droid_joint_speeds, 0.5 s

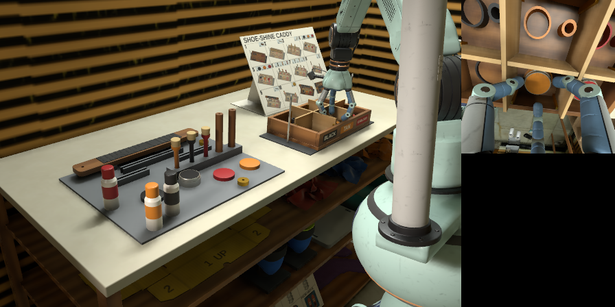R joints 42 41 90 7 44 63, 396 -372 67, 0 0 -100, -33 -94 0, 54, tips 0 -35 147, 30 18 147, -31 17 146. Torso joints 271. Base. Camera -281 782 527, 64 -64 -43, -70 -71 2

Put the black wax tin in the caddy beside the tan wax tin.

[-0.05, -0.28, 0.22, -0.03, 0.05, -0.09, 0.55, 0.000, -0.009, 0.000, 0.009, 0.005, 0.000, -0.008, 0.006, 0.000, 0.000, 0.000, 0.000, 0.000]
